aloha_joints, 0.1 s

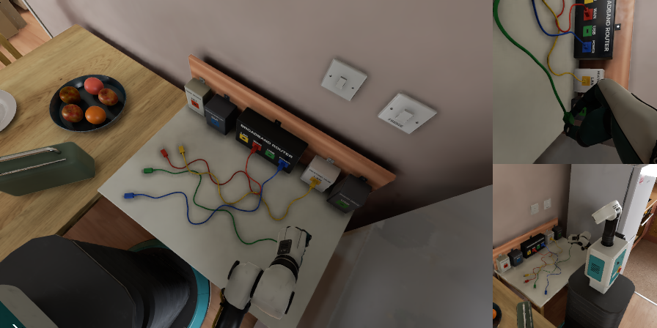R joints -1 26 117 14 -60 -41, 486 -366 88, 43 -52 -74, 77 64 -1, 5, tips 16 32 124, 16 57 125, 7 45 63, -10 42 56, -22 42 51. Torso joints 353. Base. Camera 311 -238 787, 37 18 -91, 57 -82 7
[-0.014, 0.453, 2.044, 0.253, -1.043, -0.716, 0.05, 0.016, 0.032, 0.124, 0.016, 0.057, 0.125, 0.007, 0.045, 0.063, -0.010, 0.042, 0.056, -0.022, 0.042, 0.051, 0.353, 0.000, 0.000, 0.000]

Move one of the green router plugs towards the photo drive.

[0.052, 0.522, 1.944, 0.524, -0.975, -0.941, 0.00, 0.017, 0.044, 0.121, 0.018, 0.046, 0.121, 0.007, 0.045, 0.063, -0.011, 0.043, 0.056, -0.021, 0.041, 0.052, 0.353, 0.000, 0.000, 0.000]
